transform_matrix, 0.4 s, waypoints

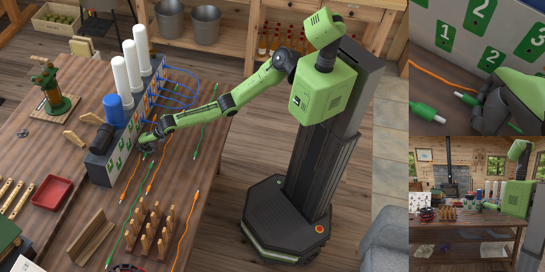R 649 -389 798, 12 12 -98, 69 -73 0, 0, tips 18 36 106, 19 58 107, 6 45 65, -10 42 57. Base. Camera 1040 774 2345, -34 -55 -76, -85 52 0
matrix: 0.715 0.689 0.122 0.649 0.678 -0.725 0.123 -0.389 0.173 -0.005 -0.985 0.798; gripper: 0.000; thumb: 0.018 0.036 0.106; index: 0.019 0.058 0.107; middle: 0.006 0.045 0.065; ring: -0.010 0.042 0.057
base: 0.000 0.000 0.000

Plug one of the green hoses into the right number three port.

matrix: 0.713 0.691 0.121 0.646 0.679 -0.723 0.124 -0.331 0.173 -0.006 -0.985 0.835; thumb: 0.019 0.048 0.099; index: 0.021 0.046 0.101; middle: 0.007 0.045 0.063; ring: -0.010 0.043 0.056
